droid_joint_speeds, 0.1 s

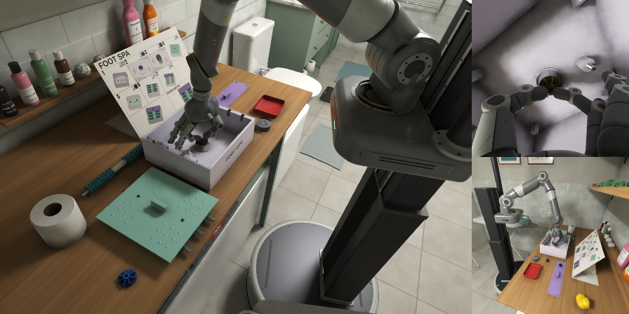R joints -14 55 -29 111 50 34 -102, 548 -80 53, 3 2 -100, 80 59 4, 8, tips 0 -17 158, 30 101 173, 0 15 160, -30 102 173. Torso joints 920. Base. Camera 317 683 731, 10 -71 -69, -98 -19 6

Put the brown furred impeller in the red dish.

[-0.32, -0.40, -0.41, 0.16, -0.41, 0.40, 0.16, 1.00, 0.000, 0.000, 0.000, 0.000, 0.000, 0.000, 0.000, 0.000, 0.000, 0.000, 0.000, 0.000, 0.006, 0.000, 0.000, 0.00]
